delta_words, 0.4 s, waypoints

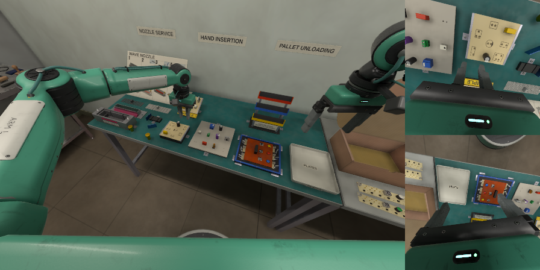R 357 293 291, 0 100 0, -100 0 1, 110. L -89 470 551, 0 100 0, -94 0 33, 27. Camera 564, 0 74 67, 100 0 0

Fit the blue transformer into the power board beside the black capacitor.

R right 1 down 1 L right 117 down 7 near 1 ccw 1 open 10
